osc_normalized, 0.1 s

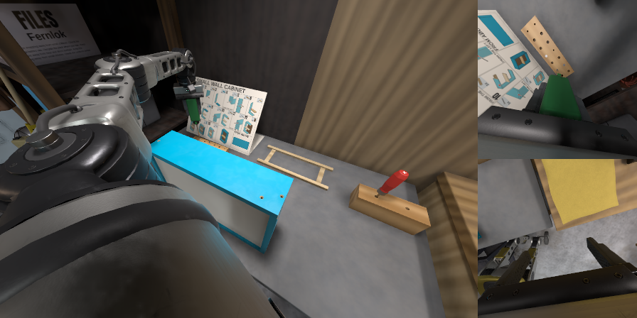R 359 -329 338, 0 -1 -100, 26 -97 1, 110. L 365 700 197, 2 3 -100, -87 49 0, 42. Base. Head 50 44. Camera 93 63 543, 46 55 -70, 77 -64 0

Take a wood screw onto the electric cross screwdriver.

[0.000, 0.000, 0.000, 0.000, 0.000, 0.000, -0.99, 0.000, 0.000, 0.000, 0.000, 0.000, 0.000, 0.43, 0.000, 0.000, 0.000, 0.000, 0.000]
